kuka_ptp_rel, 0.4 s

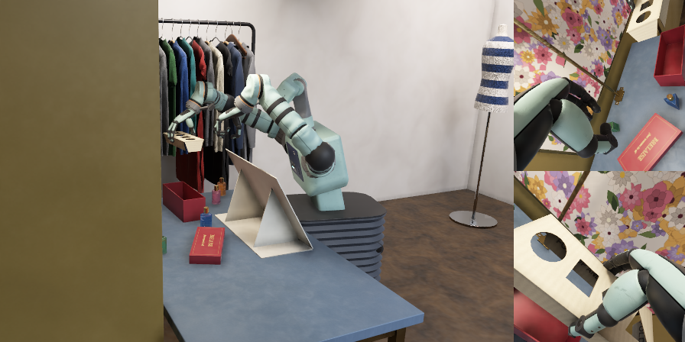R joints 123 42 -68 81 112 -95 81, 593 23 294, -2 6 -100, 95 30 0, 72, tips 12 -7 103, 18 78 105, 3 77 106. L joints 88 99 -23 103 145 -116 56, 461 342 360, 0 0 -100, -94 34 0, 11, tips 15 -23 90, 14 -56 92, 5 -36 62. Torso joints 141. Base. Camera 670 1953 707, -18 -95 -27, -98 18 3

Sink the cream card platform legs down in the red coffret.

R: PTP_REL {A1 -10.09, A2 0.81, A3 -1.30, A4 9.67, A5 -12.39, A6 10.85, A7 5.69}
R: GRIP(57.3)
L: GRIP(10.6)
